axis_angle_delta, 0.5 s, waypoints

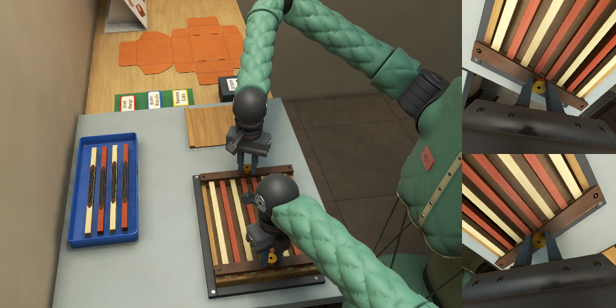R 645 -119 61, 1 0 -100, 88 -47 0, 25. L 653 184 61, 0 0 -100, -96 -29 0, 25. Camera 865 814 966, -14 -73 -67, -98 18 0

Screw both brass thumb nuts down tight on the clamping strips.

right position: 0.0 -0.1 0.1; rotation: 0.00 0.00 -1.00 63.7; gripper: 1.5
left position: 0.0 0.1 0.1; rotation: 0.00 0.00 -1.00 63.5; gripper: 1.5
